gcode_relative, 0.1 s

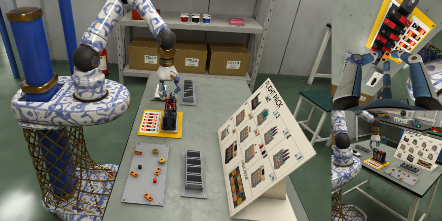R 410 -21 118, 5 0 -100, -100 1 -5, 24, tips 0 -21 147, 17 10 147, -17 10 146. Base. Camera 439 -1007 658, -3 85 -53, 100 6 4

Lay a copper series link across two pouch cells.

G91 G1 X0.8 Y-0.3 Z4.0 A0.1 B0.7 C0.0 S24.3
